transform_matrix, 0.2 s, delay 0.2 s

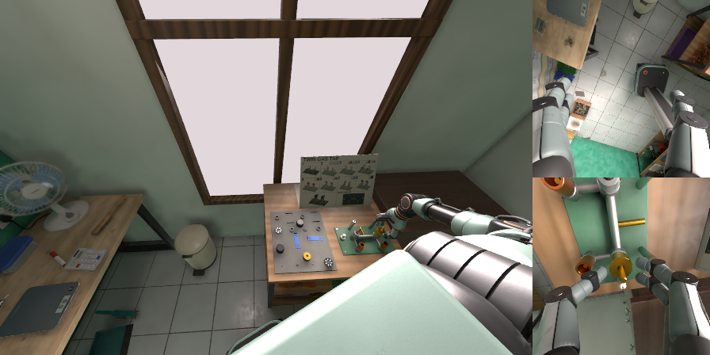R 252 -702 98, 8 -5 -100, 89 -44 10, 37, tips 0 -28 146, 12 27 147, -12 27 146. L 388 452 521, 1 -1 -100, 0 -100 1, 126, tips 0 75 145, 12 -74 147, -12 -74 147. Base. Head -26 46. Camera 125 -35 862, 63 -30 -72, -43 -90 0
right matrix: 0.443 0.893 0.084 0.252 0.896 -0.440 -0.049 -0.702 -0.007 0.097 -0.995 0.098; gripper: 0.037; thumb: 0.000 -0.028 0.146; index: 0.012 0.027 0.147; middle: -0.012 0.027 0.146
left matrix: 1.000 0.000 0.013 0.388 0.000 -1.000 -0.007 0.452 0.013 0.007 -1.000 0.521; gripper: 0.126; thumb: 0.000 0.075 0.145; index: 0.012 -0.074 0.147; middle: -0.012 -0.074 0.147
base: 0.000 0.000 0.000
head: -0.449 0.801

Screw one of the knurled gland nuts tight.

right matrix: -0.291 0.952 0.093 0.252 0.957 0.290 0.023 -0.703 -0.005 0.096 -0.995 0.095
left matrix: 1.000 0.000 0.014 0.389 0.000 -1.000 -0.008 0.452 0.014 0.008 -1.000 0.521
